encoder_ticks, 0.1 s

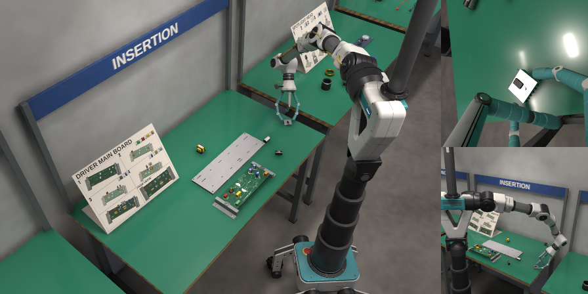R joints 18 80 -77 52 156 -73 28, 147 -614 36, 2 65 -76, -3 -76 -65, 70, tips 0 53 154, 30 18 200, -30 17 200. Torso joints 525. Base. Camera 578 1031 1513, -3 -70 -71, -100 4 0
2250,2961,1168,2641,3821,1220,2363,70,0,53,154,30,18,200,-30,17,200,525,0,0,2048

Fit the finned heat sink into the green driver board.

2245,2950,1168,2640,3820,1234,2363,70,0,53,154,31,18,200,-31,17,200,525,0,0,2048
